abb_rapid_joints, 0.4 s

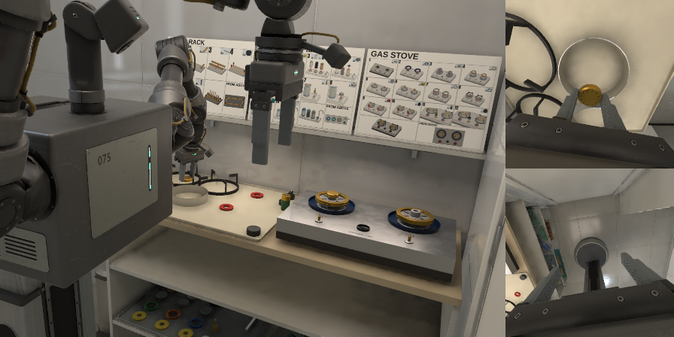R joints 164 -1 -141 93 -32 72 -172, 450 -76 479, 0 0 -100, 0 -100 0, 110. L joints 38 132 -118 100 -24 15 -138, -132 727 94, -17 6 -98, -34 -94 0, 41. Torso joints 723. Base. Camera 620 -650 631, -32 90 -30, 94 35 5
T_ROB_R: MoveAbsJ [163.8,-0.9,-140.7,92.6,-31.8,71.6,-172.1], vmax, fine, tool0;
T_ROB_R: g_MoveTo 110.0;
T_ROB_L: MoveAbsJ [38.2,132.3,-118.0,99.8,-24.5,14.9,-138.5], vmax, fine, tool0;
T_ROB_L: g_MoveTo 41.1;
Set_torso [722.9];
Set_base [0.0,0.0,0.0];

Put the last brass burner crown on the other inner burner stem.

T_ROB_R: MoveAbsJ [163.8,-0.9,-140.8,92.5,-31.7,71.7,-172.2], vmax, fine, tool0;
T_ROB_L: MoveAbsJ [27.7,130.8,-98.4,109.1,-29.8,10.6,-135.7], vmax, fine, tool0;
T_ROB_L: g_MoveTo 30.7;
Set_base [0.1,-0.1,0.0];
